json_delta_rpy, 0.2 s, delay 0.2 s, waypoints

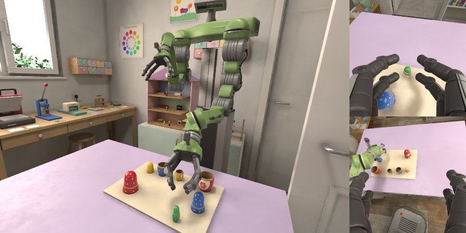R 441 -23 428, 56 34 -75, 36 -92 -14, 126, tips 18 -74 147, 18 74 147, -18 74 147, -18 -74 147. L 676 351 110, 73 34 -60, 42 -91 -1, 29, tips 18 23 147, 18 -22 147, -18 -23 147, -18 23 147. Base. Camera 1012 628 426, -71 -66 -24, -68 73 4

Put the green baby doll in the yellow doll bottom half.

{"right": {"position": {"x": 0.0, "y": -0.2, "z": -0.3}, "rotation": {"roll": -0.4, "pitch": 0.2, "yaw": 0.0}}, "left": {"position": {"x": 4.0, "y": 2.0, "z": -6.0}, "rotation": {"roll": 0.0, "pitch": 0.0, "yaw": -0.2}, "thumb": {"thumb_x": 0.0, "thumb_y": -0.2, "thumb_z": 0.0}, "index": {"index_x": 0.0, "index_y": 0.1, "index_z": -0.1}, "middle": {"middle_x": 0.0, "middle_y": -0.1, "middle_z": -0.1}, "ring": {"ring_x": 0.0, "ring_y": -0.1, "ring_z": -0.1}}, "base": {"forward": -0.2, "left": 0.7, "turn_left": 0.0}}
